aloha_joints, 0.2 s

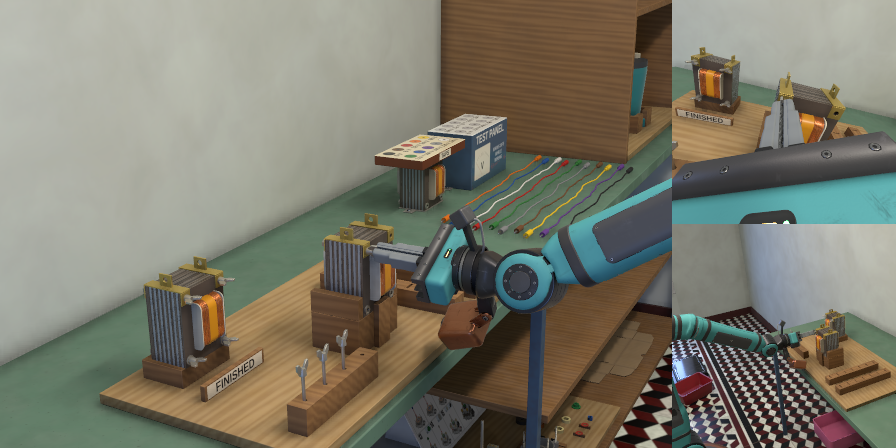R joints -19 -7 129 19 -34 137, 717 183 183, 99 15 1, 13 -88 46, 2. Base. Camera -61 1214 653, 61 -73 -31, -77 -64 -3
[-0.331, -0.127, 2.256, 0.332, -0.594, 2.383, 0.02, 0.000, 0.000, 0.000]

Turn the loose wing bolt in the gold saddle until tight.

[-0.326, -0.126, 2.255, 0.317, -0.585, 2.929, 0.00, 0.000, 0.000, 0.000]
